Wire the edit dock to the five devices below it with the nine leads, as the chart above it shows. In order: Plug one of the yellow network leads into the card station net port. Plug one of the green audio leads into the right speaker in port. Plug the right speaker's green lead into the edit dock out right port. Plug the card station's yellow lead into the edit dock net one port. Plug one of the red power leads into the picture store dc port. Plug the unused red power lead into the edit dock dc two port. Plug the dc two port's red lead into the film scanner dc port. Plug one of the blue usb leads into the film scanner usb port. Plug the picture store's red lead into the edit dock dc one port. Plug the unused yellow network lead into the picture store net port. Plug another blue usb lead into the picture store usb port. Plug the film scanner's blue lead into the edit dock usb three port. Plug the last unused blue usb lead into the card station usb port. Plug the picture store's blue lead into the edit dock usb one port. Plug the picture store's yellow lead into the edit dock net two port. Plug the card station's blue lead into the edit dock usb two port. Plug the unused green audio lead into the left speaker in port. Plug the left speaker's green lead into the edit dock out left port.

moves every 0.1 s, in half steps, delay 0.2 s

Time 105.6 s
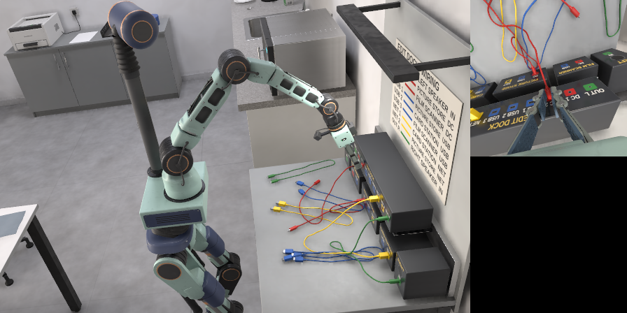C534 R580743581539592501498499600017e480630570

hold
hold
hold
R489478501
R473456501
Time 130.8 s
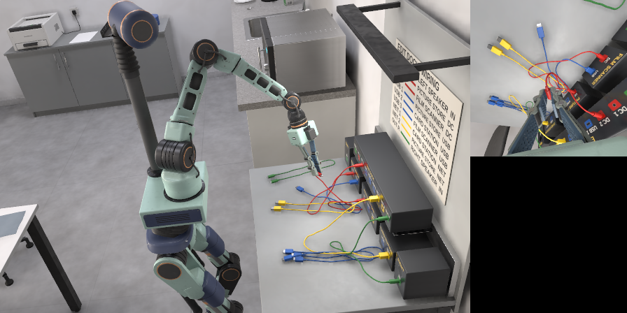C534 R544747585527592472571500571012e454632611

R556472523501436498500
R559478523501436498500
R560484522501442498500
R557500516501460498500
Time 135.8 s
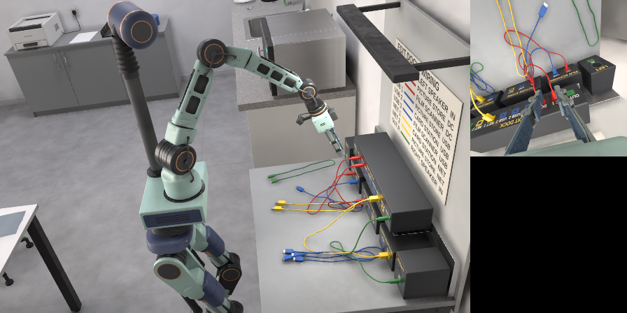C534 R564733593540592495514500599031e463624589

R463526485495566496500
R463524488497566497500
R462526489497566497500
R462526489496564499500
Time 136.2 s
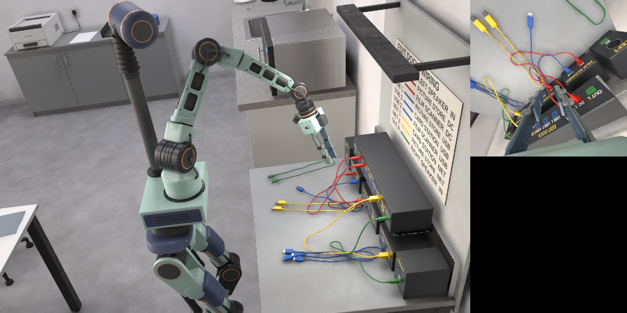C534 R555739590534591475559500581031e457629605

R461528488496566499500
R461526488496566499500e505562554
R462526486496566499500
R462526489496564499500
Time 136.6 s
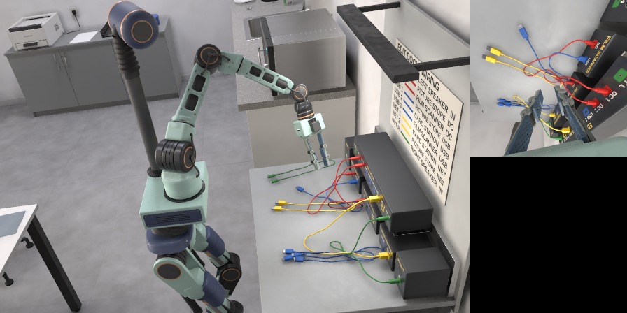C534 R548744588522590462587500549031e455640619

R462526489494564501500
R461524488496564502500
R462526489496564502500
R462524489497564500500
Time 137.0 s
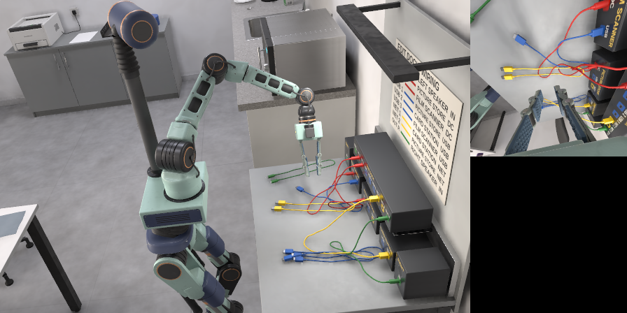C534 R538750585498588452600500495031e459653627

R461526491496564502500
R459526490497564503500
R462526489497564503500
R461524491497566503500
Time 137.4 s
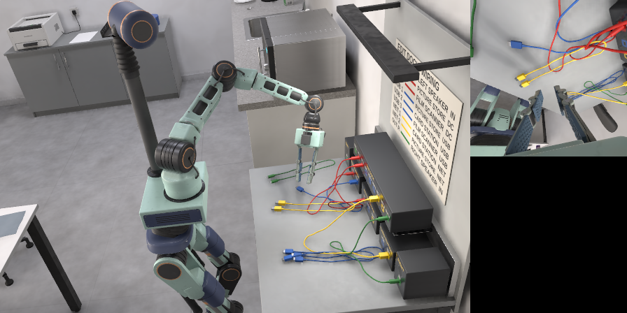C534 R530755583475586457586500449031e466661627

R462524492497564503500e534522484
R461526491500566503500e533520483
R461526491500564503500
R462524492499564504500
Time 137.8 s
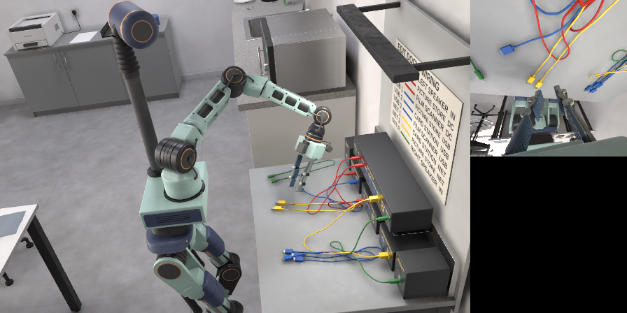C534 R521761581455585473551499414031e475666624

R462524492499564504500
R465524492500562503500
R470522493500556503500
R475516495500544503500e517506486
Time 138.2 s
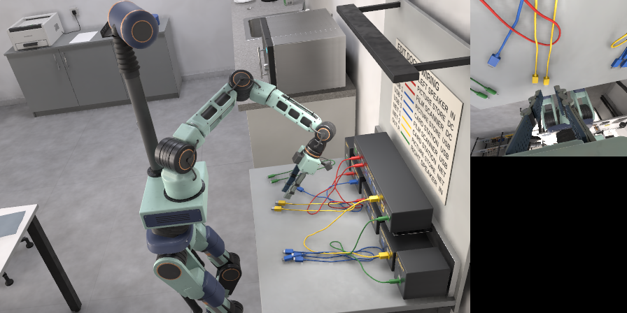C534 R513766579445584497504500400031e481669619

R485508496500524503500
R496502499
hold
hold
